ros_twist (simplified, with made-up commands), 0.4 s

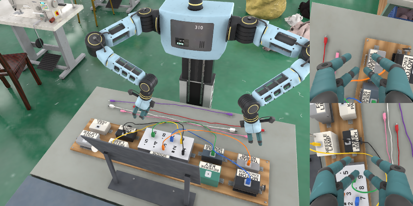R 364 -189 169, 3 -26 -96, -99 11 -6, 44, tips 18 -30 131, 19 30 132, -19 13 131, -19 -13 131. L 342 365 145, -3 30 -95, 99 16 2, 44, tips 19 30 131, 19 -30 131, -19 -12 131, -19 13 131. Base. Camera 1119 225 1085, -65 -29 -70, -33 94 -7

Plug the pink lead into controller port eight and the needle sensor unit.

right_twist: {linear: {x: -0.089, y: -0.091, z: -0.064}, angular: {x: -0.66, y: 0.07, z: 0.11}}
right_gripper: {position: 0.044}
right_thumb: {thumb_x: 0.000, thumb_y: 0.000, thumb_z: 0.000}
right_index: {index_x: 0.000, index_y: 0.000, index_z: 0.000}
right_middle: {middle_x: 0.000, middle_y: 0.000, middle_z: 0.000}
right_ring: {ring_x: 0.000, ring_y: 0.000, ring_z: 0.000}
left_twist: {linear: {x: -0.077, y: -0.049, z: -0.048}, angular: {x: 0.59, y: 0.07, z: -0.09}}
left_gripper: {position: 0.044}
left_thumb: {thumb_x: 0.000, thumb_y: 0.000, thumb_z: 0.000}
left_index: {index_x: 0.000, index_y: 0.000, index_z: 0.000}
left_middle: {middle_x: 0.000, middle_y: 0.000, middle_z: 0.000}
left_ring: {ring_x: 0.000, ring_y: 0.000, ring_z: 0.000}
cmd_vel: {linear: {x: 0.000, y: 0.000}, angular: {z: 0.000}}
